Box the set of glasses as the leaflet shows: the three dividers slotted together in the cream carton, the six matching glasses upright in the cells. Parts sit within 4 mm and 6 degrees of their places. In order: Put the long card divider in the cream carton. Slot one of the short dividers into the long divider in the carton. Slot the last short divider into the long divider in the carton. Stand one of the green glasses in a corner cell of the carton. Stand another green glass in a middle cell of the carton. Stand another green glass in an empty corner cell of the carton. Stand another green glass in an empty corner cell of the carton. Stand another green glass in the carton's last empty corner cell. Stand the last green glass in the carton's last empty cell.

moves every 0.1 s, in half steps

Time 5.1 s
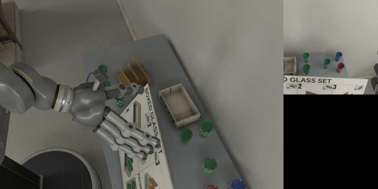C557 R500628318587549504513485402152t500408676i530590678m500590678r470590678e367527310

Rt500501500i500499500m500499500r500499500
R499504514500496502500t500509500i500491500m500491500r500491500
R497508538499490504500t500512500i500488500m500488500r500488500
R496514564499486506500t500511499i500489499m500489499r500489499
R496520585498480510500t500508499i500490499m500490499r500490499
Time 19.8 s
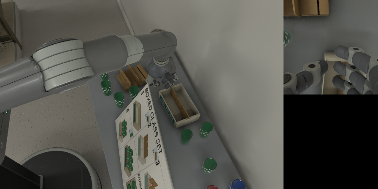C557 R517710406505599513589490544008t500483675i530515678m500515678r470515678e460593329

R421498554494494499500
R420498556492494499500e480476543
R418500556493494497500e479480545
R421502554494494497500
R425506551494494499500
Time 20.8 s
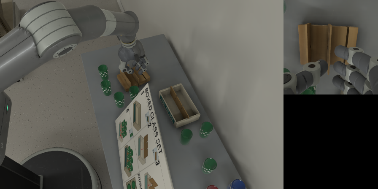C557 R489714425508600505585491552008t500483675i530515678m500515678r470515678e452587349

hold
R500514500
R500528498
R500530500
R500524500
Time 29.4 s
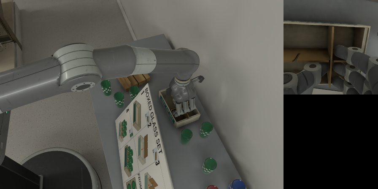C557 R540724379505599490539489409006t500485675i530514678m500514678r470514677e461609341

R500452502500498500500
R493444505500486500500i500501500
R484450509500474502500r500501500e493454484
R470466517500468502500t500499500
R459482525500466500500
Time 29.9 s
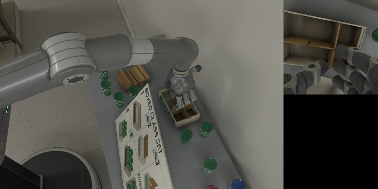C557 R537711382506599491554489417008t500483675i530515678m500515678r470515678e460597339

R454494530500464500500
R453498532500464502500
R451500532500466502500
R452500530502466502500
R452498530502464500500
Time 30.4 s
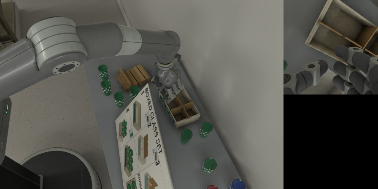C557 R523710390508599494579490440009t500483675i530515678m500515678r470515678e456588339

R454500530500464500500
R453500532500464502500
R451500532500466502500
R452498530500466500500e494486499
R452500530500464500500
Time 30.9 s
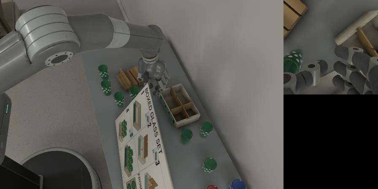C557 R510710399510599497595490470009t500483675i530515678m500515678r470515678e453582339

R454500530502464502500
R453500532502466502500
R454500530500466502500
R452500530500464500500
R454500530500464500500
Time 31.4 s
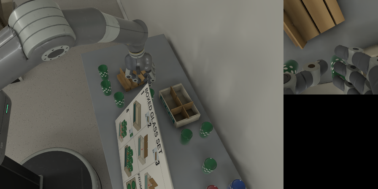C557 R497710408510600501599490505009t500483675i530515678m500515678r470515678e451579341

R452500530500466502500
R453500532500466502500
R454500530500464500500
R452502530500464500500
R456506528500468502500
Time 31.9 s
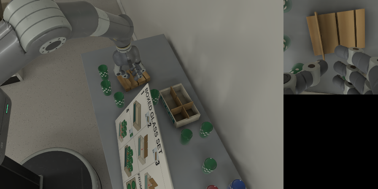C557 R484711416509600503592491538009t500483675i530515678m500515678r470515678e449578344

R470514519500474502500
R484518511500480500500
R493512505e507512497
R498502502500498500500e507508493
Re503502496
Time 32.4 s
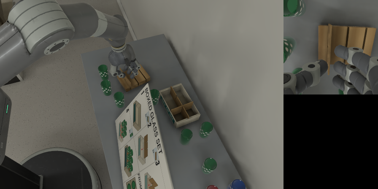C557 R479714419508600504585491552009t500483675i530515678m500515678r470515678e450580345

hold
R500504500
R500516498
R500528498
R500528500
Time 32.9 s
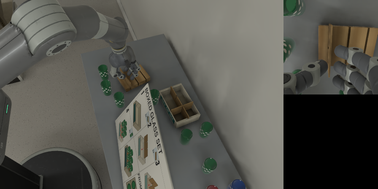C557 R479717419507600504585491552009t500483675i530515678m500515678r470515678e451582346

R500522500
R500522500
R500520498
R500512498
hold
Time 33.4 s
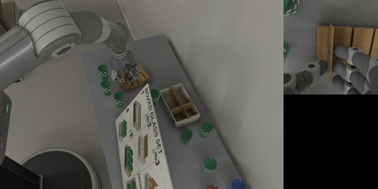C557 R479722419508600504585491552009t500483675i530515678m500515678r470515678e452586348

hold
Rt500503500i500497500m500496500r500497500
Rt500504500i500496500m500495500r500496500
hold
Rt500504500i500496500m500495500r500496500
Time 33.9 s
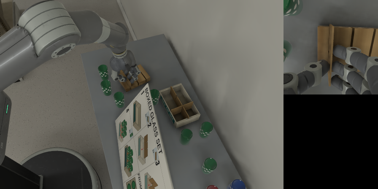C557 R479722419508600504585491552002t500486675i530511678m500511678r470512678e452585348

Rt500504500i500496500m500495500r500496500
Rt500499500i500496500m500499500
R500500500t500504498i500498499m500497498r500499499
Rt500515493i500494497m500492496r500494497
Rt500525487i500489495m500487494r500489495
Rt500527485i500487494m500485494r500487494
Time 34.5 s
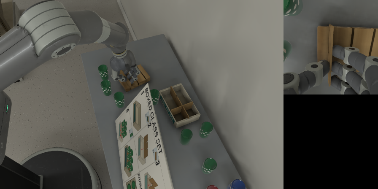C557 R479722419508600504585491552000t500488675i530509677m500509678r470509677e452586348

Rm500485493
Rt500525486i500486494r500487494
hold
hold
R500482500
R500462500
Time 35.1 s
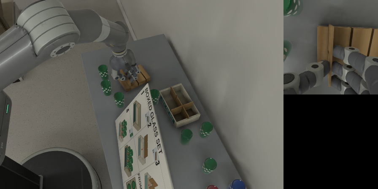C557 R479720419508600504585491552000t500489675i530509677m500509678r470509677e451585348

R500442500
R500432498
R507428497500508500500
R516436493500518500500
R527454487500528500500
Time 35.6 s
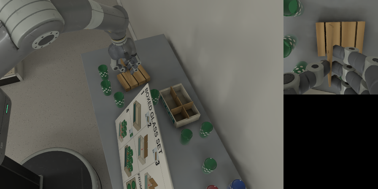C557 R482702418509600504590490543000t500489675i530508677m500509678r470509677e447573343

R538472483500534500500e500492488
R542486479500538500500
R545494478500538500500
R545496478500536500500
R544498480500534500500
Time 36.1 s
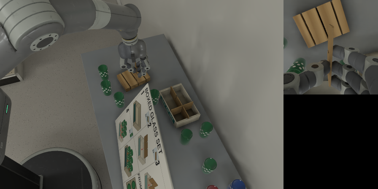C557 R494699412509600501599491509000t500489675i530508677m500509678r470509677e447573341

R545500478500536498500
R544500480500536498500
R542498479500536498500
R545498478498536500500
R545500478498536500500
